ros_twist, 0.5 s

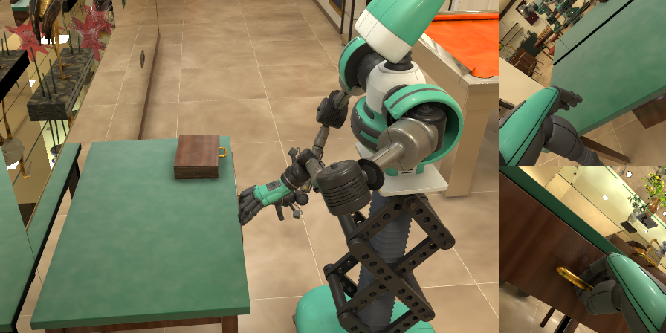R 425 -249 683, 83 1 -56, 56 0 83, 0, tips 14 48 121, 22 54 123, 4 52 122, -12 51 120, -27 57 109. L 392 88 902, 13 1 -99, -99 -8 -13, 96, tips 15 12 123, 21 -105 124, 4 -106 126, -13 -106 121, -28 -104 102. Base. Camera 531 1254 1806, -8 -84 -53, -100 9 0

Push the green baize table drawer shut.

right_twist: {linear: {x: 0.024, y: 0.000, z: 0.000}, angular: {x: 0.00, y: 0.00, z: 0.00}}
right_gripper: {position: 0.000}
right_thumb: {thumb_x: 0.000, thumb_y: 0.000, thumb_z: 0.000}
right_index: {index_x: 0.000, index_y: 0.000, index_z: 0.000}
right_middle: {middle_x: 0.000, middle_y: 0.000, middle_z: 0.000}
right_ring: {ring_x: 0.000, ring_y: 0.002, ring_z: 0.000}
right_little: {little_x: -0.002, little_y: -0.002, little_z: 0.000}
left_twist: {linear: {x: 0.000, y: 0.000, z: 0.000}, angular: {x: 0.00, y: 0.00, z: 0.00}}
left_gripper: {position: 0.096}
left_thumb: {thumb_x: 0.000, thumb_y: 0.000, thumb_z: 0.000}
left_index: {index_x: 0.000, index_y: 0.000, index_z: 0.000}
left_middle: {middle_x: 0.000, middle_y: 0.000, middle_z: 0.000}
left_ring: {ring_x: 0.000, ring_y: 0.000, ring_z: 0.000}
left_little: {little_x: 0.000, little_y: 0.000, little_z: 0.000}
cmd_vel: {linear: {x: 0.000, y: 0.000}, angular: {z: 0.000}}
